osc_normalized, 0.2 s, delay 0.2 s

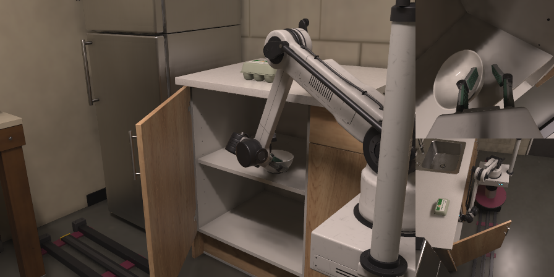R 615 -405 52, -27 -80 -54, -84 46 -27, 36. Camera -282 979 724, 65 -69 -32, -74 -67 -4

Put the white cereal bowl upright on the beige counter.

[-0.002, -0.002, -0.003, 0.000, 0.000, 0.000, 1.00]
